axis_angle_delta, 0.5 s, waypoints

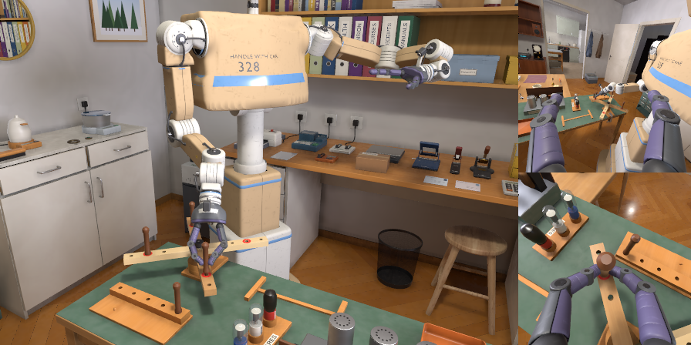R 406 -367 129, 54 -35 -77, -54 -84 0, 8, tips 0 -12 145, 0 12 146. L 374 294 556, 2 -100 -7, -97 -3 22, 126, tips 0 75 146, 0 -74 147. Base. Camera 1204 -711 666, -80 50 -33, 53 85 1

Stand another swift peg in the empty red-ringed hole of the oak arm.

right position: 0.1 0.0 -0.6; gripper: 0.0; thumb: 0.0 1.6 -0.7; index: 0.0 -2.4 -1.2
left position: 0.0 0.0 0.0; rotation: 0.30 0.94 0.17 0.1
